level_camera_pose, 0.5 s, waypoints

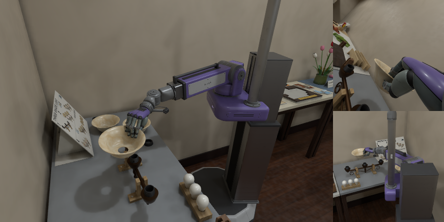R -126 477 725, -25 79 -56, -27 -62 -74, 0, tips 17 41 121, 22 54 121, 4 50 122, -12 51 120, -27 56 107. Base. Camera 726, 1 44 90, 100 -1 0
R469619431475579444473438426000t500500500i500500500m500500500r500500500l500500500 B500500500

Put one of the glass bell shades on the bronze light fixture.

R486622406482577440483437424000t494531481i497477489m500494497r501495498l500499500
